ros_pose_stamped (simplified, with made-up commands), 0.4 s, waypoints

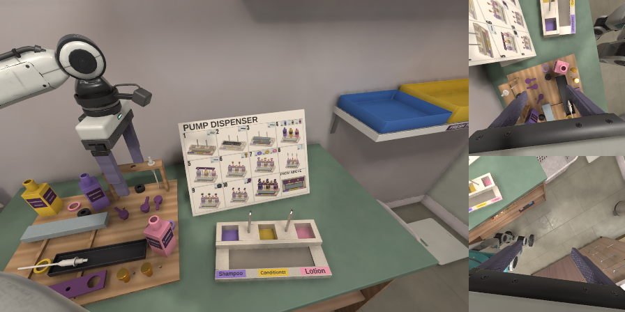R 297 -412 387, 0 0 -100, 0 -100 0, 128. L 361 420 246, 0 1 -100, -86 -51 0, 102. Base. Head 26 38. Camera 148 38 579, 71 34 -62, 44 -90 0
right_pose: {position: {x: 0.2972, y: -0.4120, z: 0.3866}, orientation: {x: -1.000, y: 0.000, z: 0.000, w: 0.001}}
right_gripper: {position: 0.1280}
left_pose: {position: {x: 0.3605, y: 0.4204, z: 0.2456}, orientation: {x: -0.869, y: 0.496, z: 0.002, w: 0.003}}
left_gripper: {position: 0.1022}
base: {forward: 0.0000, left: 0.0000, turn_left: 0.000}
head: {pan: 0.453, tilt: 0.663}

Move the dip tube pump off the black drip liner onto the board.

right_pose: {position: {x: 0.2971, y: -0.4120, z: 0.3867}, orientation: {x: -1.000, y: 0.000, z: 0.000, w: 0.001}}
left_pose: {position: {x: 0.2807, y: 0.4782, z: 0.2052}, orientation: {x: -0.876, y: 0.481, z: 0.015, w: 0.009}}
left_gripper: {position: 0.0231}
base: {forward: 0.0000, left: -0.0001, turn_left: 0.000}
